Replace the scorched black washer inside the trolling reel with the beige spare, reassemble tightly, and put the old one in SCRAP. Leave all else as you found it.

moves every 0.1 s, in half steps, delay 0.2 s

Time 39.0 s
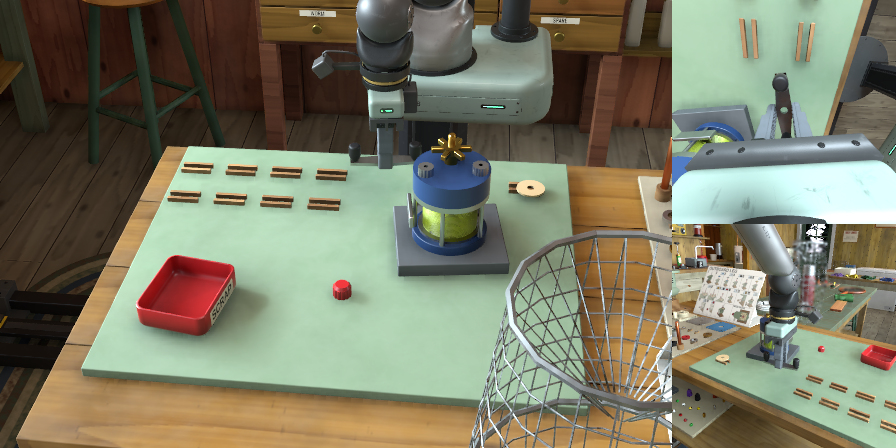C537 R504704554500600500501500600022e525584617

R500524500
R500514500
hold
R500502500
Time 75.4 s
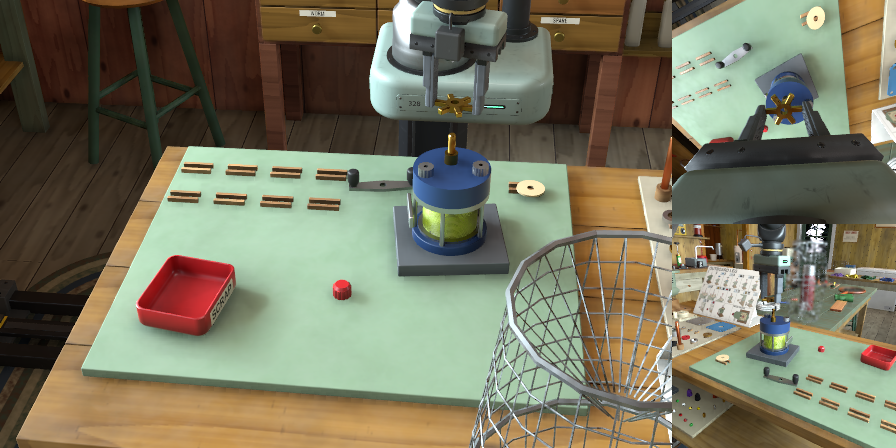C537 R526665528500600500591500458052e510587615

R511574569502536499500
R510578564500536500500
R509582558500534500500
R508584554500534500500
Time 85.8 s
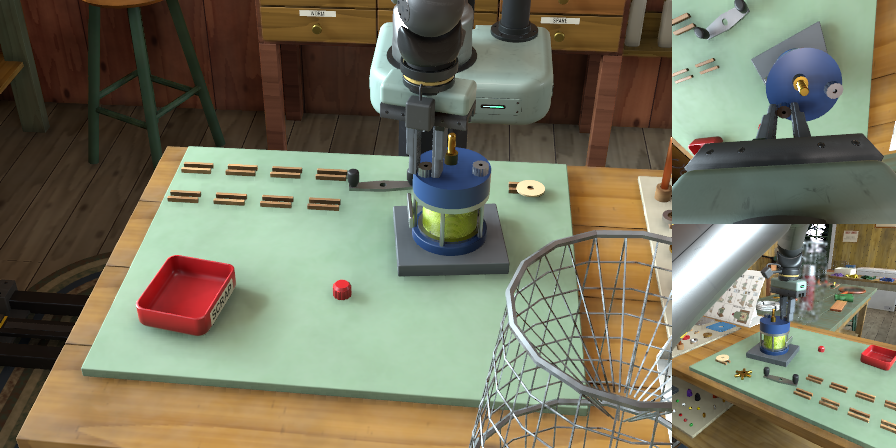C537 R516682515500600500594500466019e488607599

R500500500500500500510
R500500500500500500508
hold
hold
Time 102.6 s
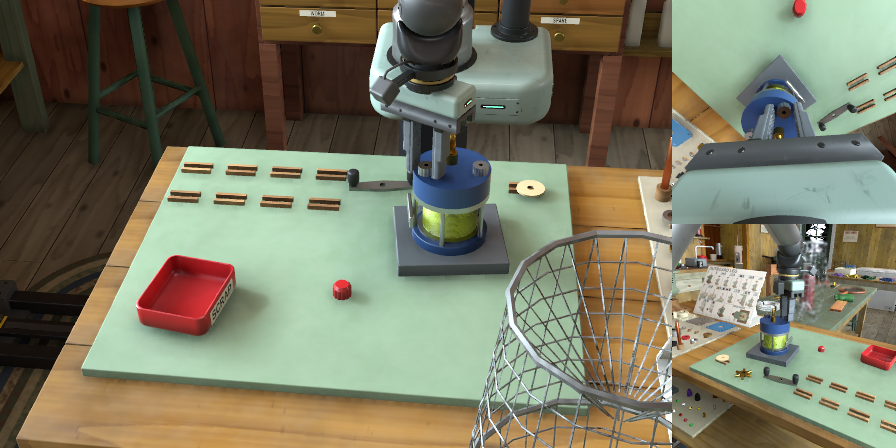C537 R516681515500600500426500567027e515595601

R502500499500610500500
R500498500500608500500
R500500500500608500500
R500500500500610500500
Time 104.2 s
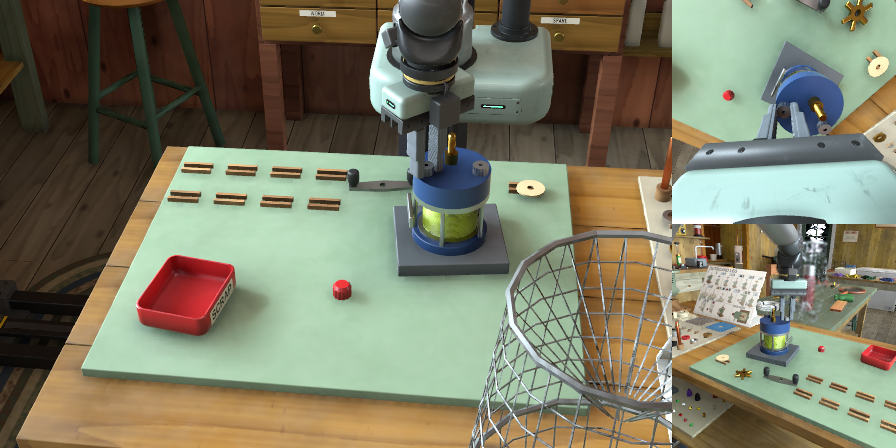C537 R516681515500600500585500552018e527594600

R500498500500462500500e484500502
R500498500500426500500
R500498500500410500500
R500498500500408500500
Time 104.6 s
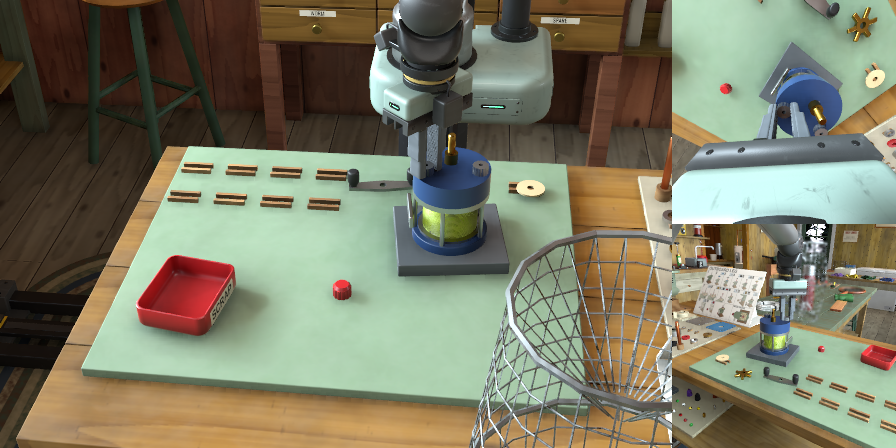C537 R516681515500600500573500569018e526594600

R500498500500408500500
R500498500500408500500
R500498500500408500500
R500498500500410500500
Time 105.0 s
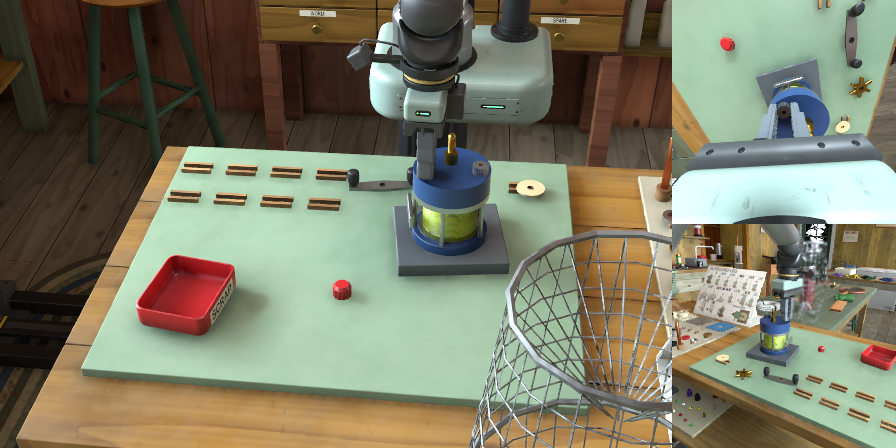C537 R516681515500600500511500599018e522594601

R500498500500410500500
R500498500500408500500
R500496500500408500500e474504502
R500496500500412500500
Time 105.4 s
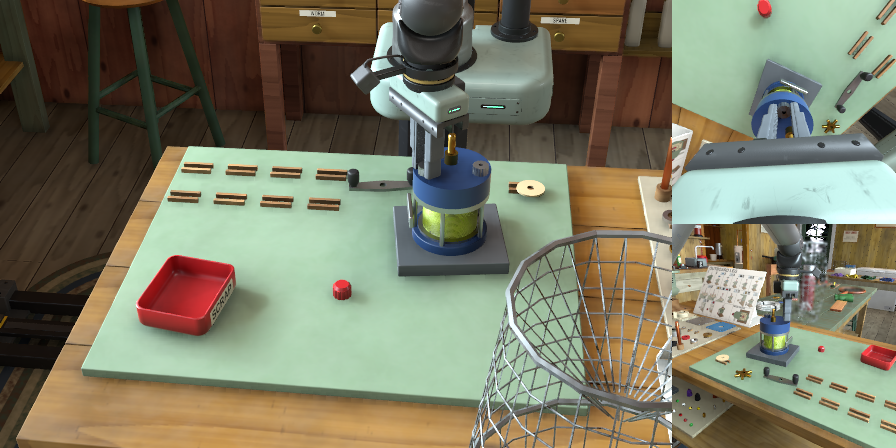C537 R516681515500600500438500578018e517594601

R499494498500434500500
R500494500500462500500
R500500500500484500500
hold
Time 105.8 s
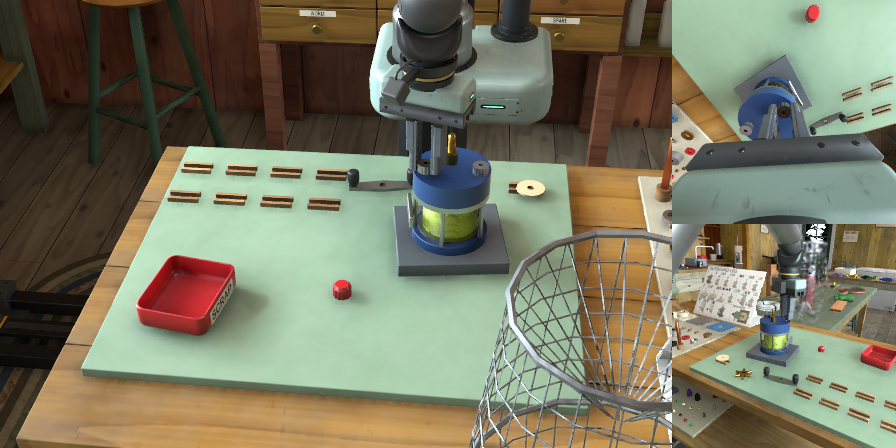C537 R516680515500600500409500541018e513595601

hold
R500482500500500500500
R500466500
R492462499500508500500
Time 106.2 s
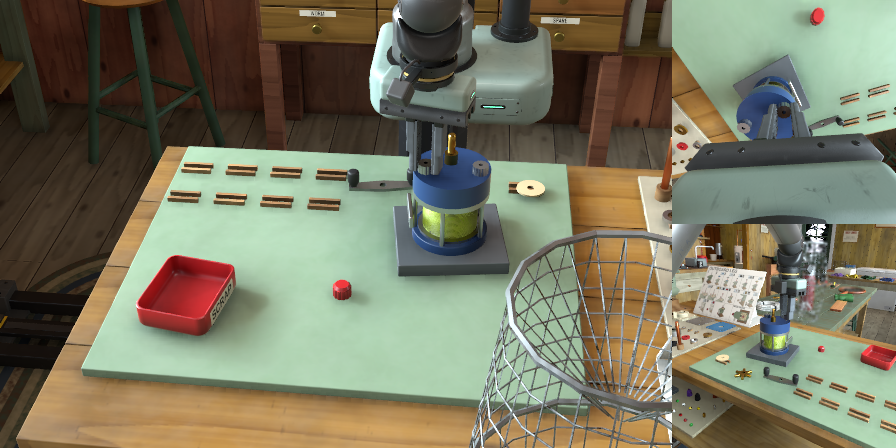C537 R516680515500600500407500537018e513595601

R478470494500518500500
R462494489500526500500
R448522484500532500500
R440546482500536500500
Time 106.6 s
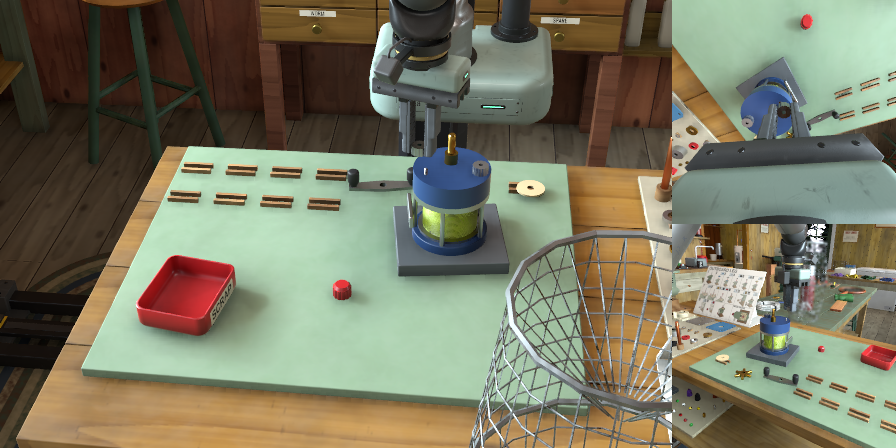C537 R511673514500600500412500548018e513595602

R437554482500536500500
R440562482500536500500
R445566483500536500500
R449568485500536500500
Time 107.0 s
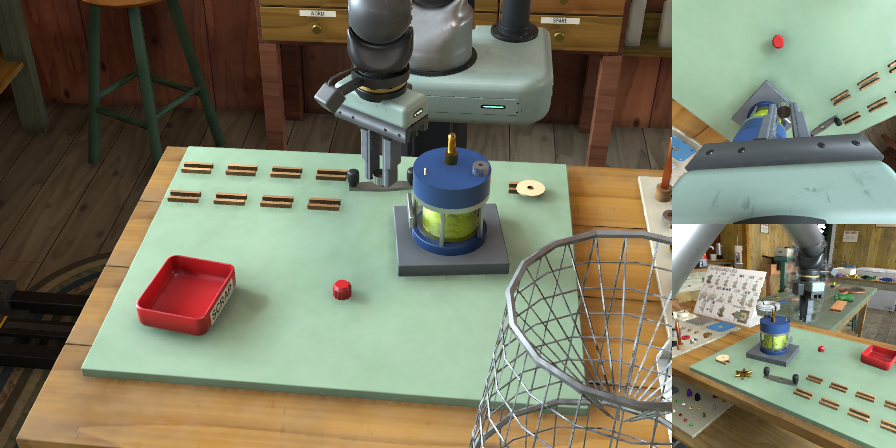C537 R499683510500600500426500567018e509599598

R452570486498536501500
R460568487498534501500
R471562491500534500500
R481554494500528500500e487526482
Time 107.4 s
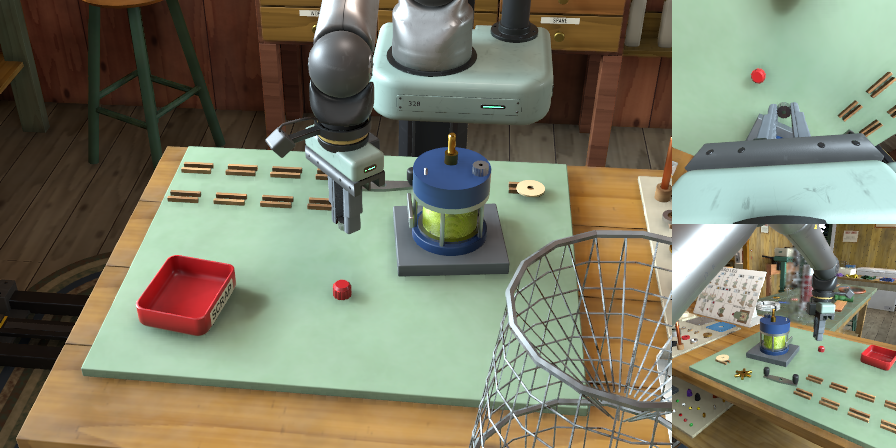C537 R488698507500600500447500585018e505607591

R488546497498520501500
R494538499500512500500
R500528500500504500500
R500518500
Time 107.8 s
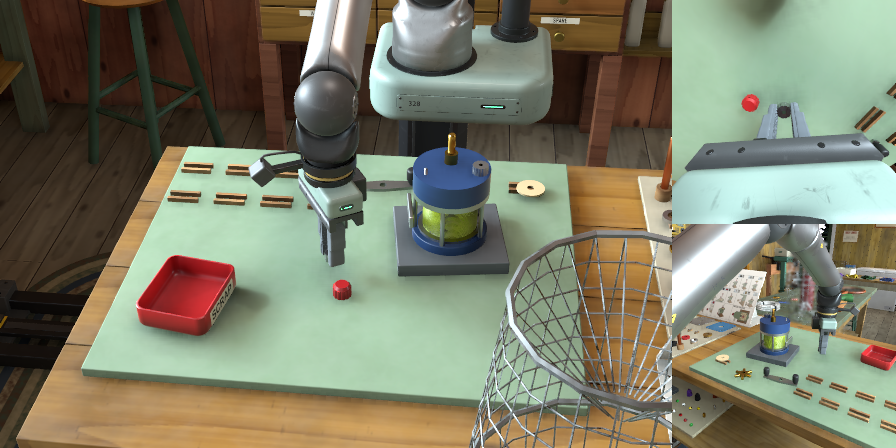C537 R485710506500600500465500594018e503613586

R500510500
hold
R500500500
R500500500
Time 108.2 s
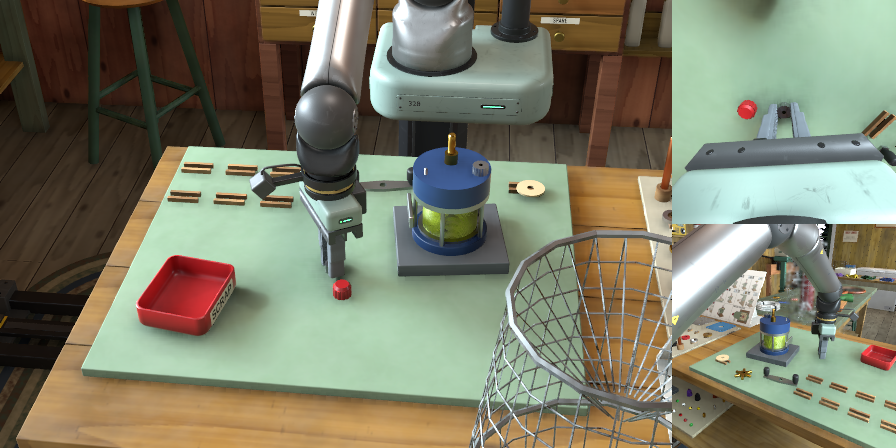C537 R484713506500600500465500594018e502614585

hold
R500500500500500500511
hold
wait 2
R500496500
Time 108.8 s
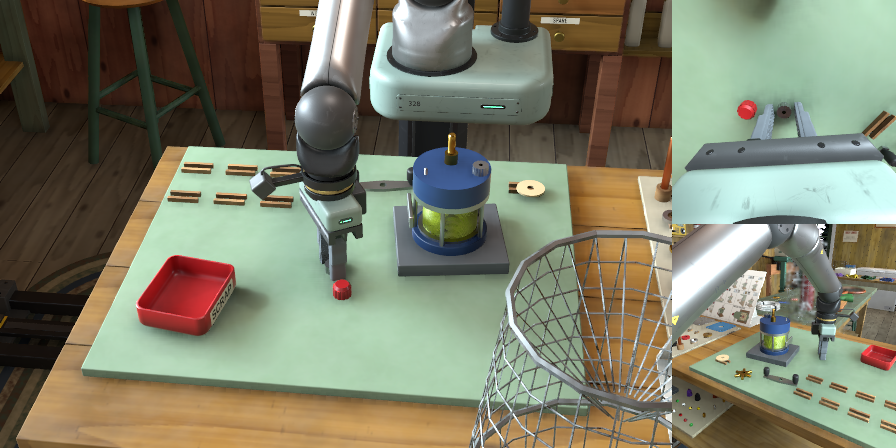C537 R484713506500600500465500594029e502614585

R500482500
R503464500500502500500
R511442502500516500500
R521424505500534500500
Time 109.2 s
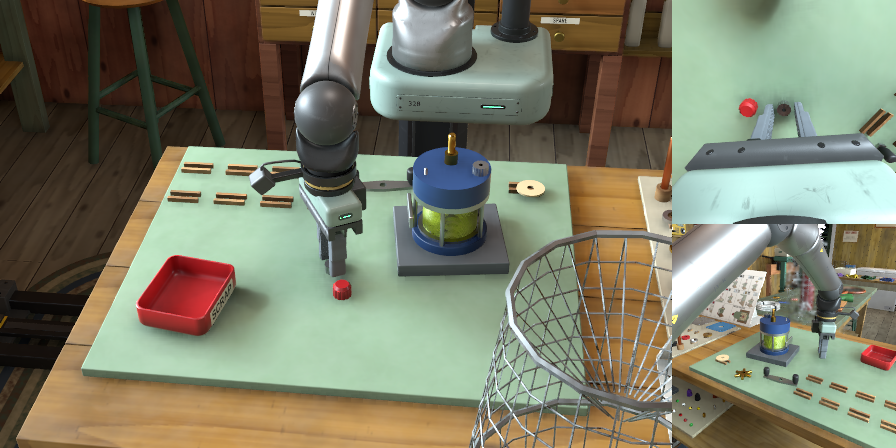C537 R485709506500600500466500594029e503613586

R539416509500552500500
R554420509500566500500
R566424511500572500500
R571430515502572499500
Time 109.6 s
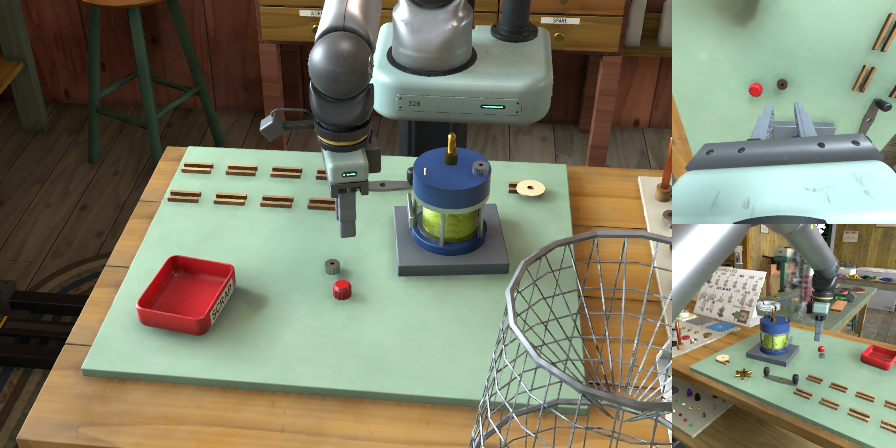C537 R491694507500600500495500600029e508606590

R576436516502572499500
R581440515500572500500
R584444515500570500500
R586448516500572500500e540476527
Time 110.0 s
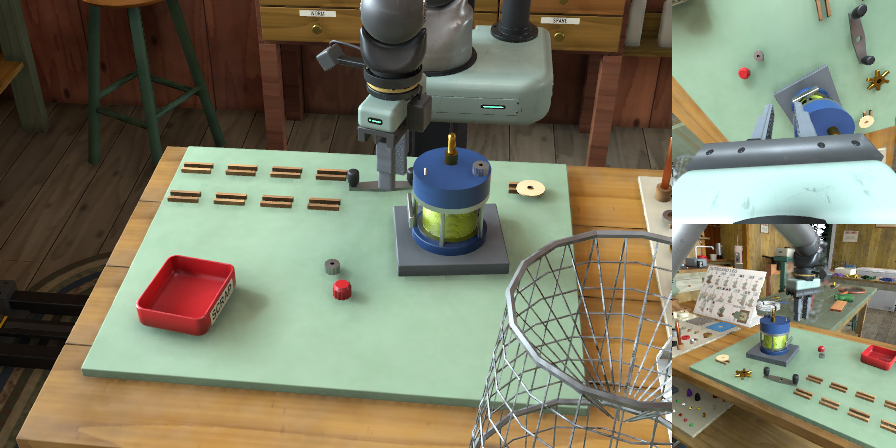C537 R507679510500600500548500587029e520598596

R586458516500572500500
R584468515500570500500
R566488511500558500500
R540504507500544500500
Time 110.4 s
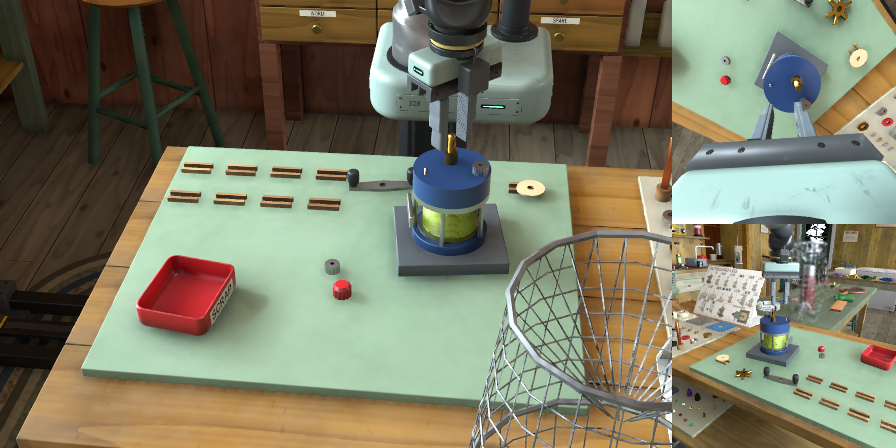C537 R526669514500600500587501550029e530593602

R517508502502524499500
hold
hold
hold
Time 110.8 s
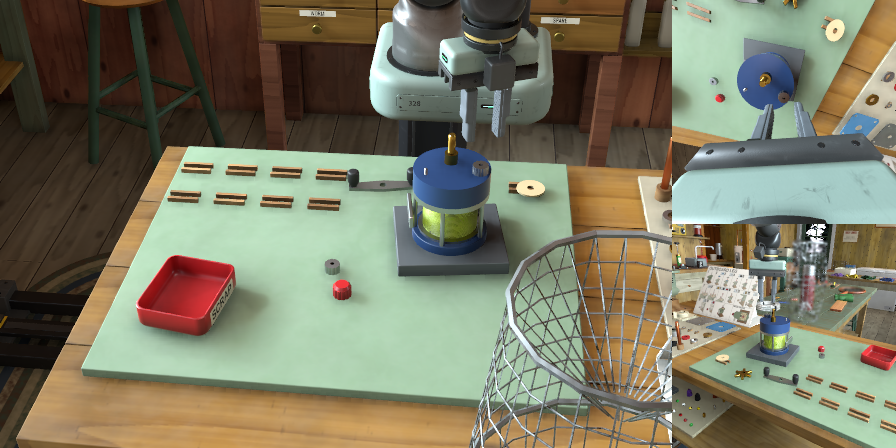C537 R534669515500600500597500525029e535592603

R500516500500504500500
R500532500500510500500
R500544500500512500500
R498546501497512500500
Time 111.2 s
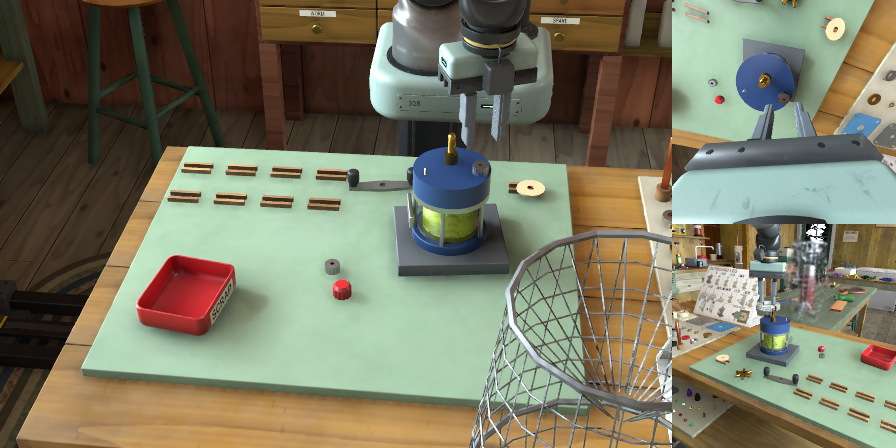C537 R534671515500600500597500522029e535592603

R498538501
R500526500500502500500
R502518499
R500510500
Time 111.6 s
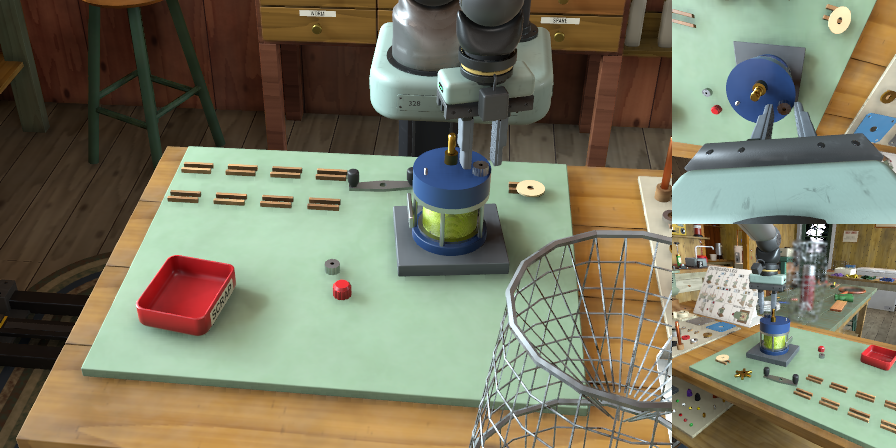C537 R534680515500600500599500516029e536593601

hold
R500500500
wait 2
R500500500500500500471
hold
